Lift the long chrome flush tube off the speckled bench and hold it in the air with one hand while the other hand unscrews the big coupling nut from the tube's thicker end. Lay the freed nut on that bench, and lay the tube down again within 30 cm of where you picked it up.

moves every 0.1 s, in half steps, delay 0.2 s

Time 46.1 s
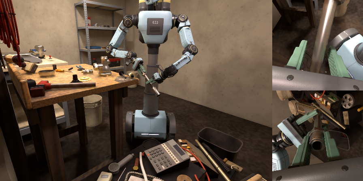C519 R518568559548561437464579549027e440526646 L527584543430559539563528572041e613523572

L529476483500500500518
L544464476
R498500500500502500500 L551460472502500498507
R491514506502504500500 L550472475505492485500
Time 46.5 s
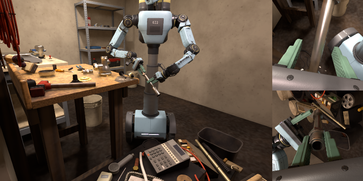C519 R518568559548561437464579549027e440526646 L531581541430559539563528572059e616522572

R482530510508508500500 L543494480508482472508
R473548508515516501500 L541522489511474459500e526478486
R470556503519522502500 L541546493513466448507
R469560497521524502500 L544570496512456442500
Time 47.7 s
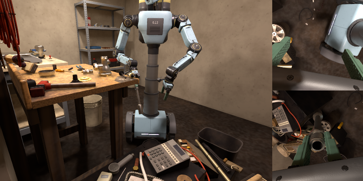C519 R502598556515585449491552585027e457535647 L559611537482597514493485599102e620519570

R475548487509520504500 L515526501496488491500
R479538490505514503500 L508514500
R486528493502510502500
R493514495
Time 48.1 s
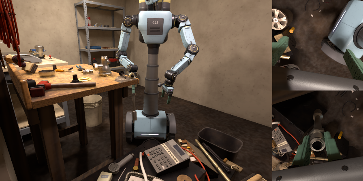C519 R496611552503590456505544590027e466538641 L563618537490599509480489597109e616522572

L500500500
hold
hold
hold
hold
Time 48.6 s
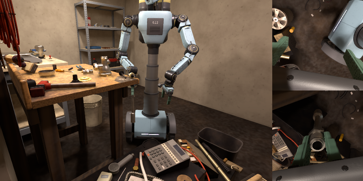C519 R495613552502590457507543590027e466539640 L562618537490599509480489597109e616522572

R500498500500500500500
hold
R500496500
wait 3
R500500500 L500502500
R500506500 L500506500
R500512500e505514503 L500512500e501510496
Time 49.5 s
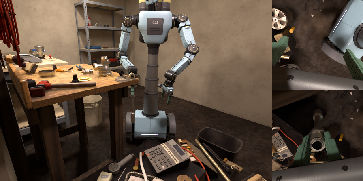C519 R495613552502590457507543590027e466539640 L562618537490599509480489597109e616522572

R500518500e503524505 L500520500e503518495
R500522500e501528504 L502526500e503526497
R500528500e498532502 L500530500e502532500
R500536502e498538502 L500536500e500538500
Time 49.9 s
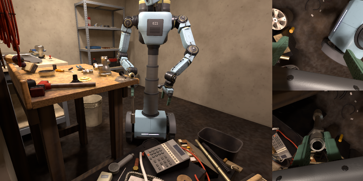C519 R495616552502590457507543590027e467541640 L563621537490599509480489597109e616525571

R500542502e500540500 L500542500e498542500
R500548500e502542500 L500548500e492542502
R502546498e502540498 L500550500e492542502
R500542500e502540500 L500546500e494542501
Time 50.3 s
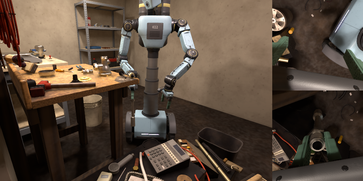C519 R495625552502590457507543590027e467551640 L563631537490599509480489597109e615535572

R500538500e500540502 L500540500e500540500
R500538500e500540502 L500538502e502540500
R500538500e500540500 L502538500e502540500
R500538500e498540500 L502540500e500540500
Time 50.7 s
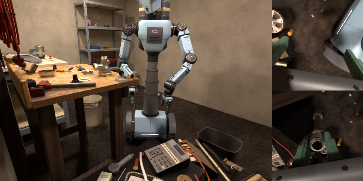C519 R495634552502590457507543590027e467558640 L562639537490599509480489597109e615542572

R500536500e498540502 L500540500e500540500
R500538500e500540502 L500540500e500540500
R500538500e500540502 L500538500e500540500
R500536500e498540502 L500538500e500540500
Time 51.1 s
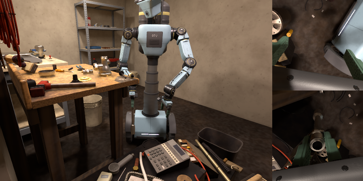C519 R495642552502590457507543590027e467567640 L563648537490599509480489597109e615550572

R500538500e500540502 L500542500e498540500
R500540500e500540502 L500542500e498540500
R500540500e500540502 L500540500e500540500
R500538500e498540502 L500538500e502540500
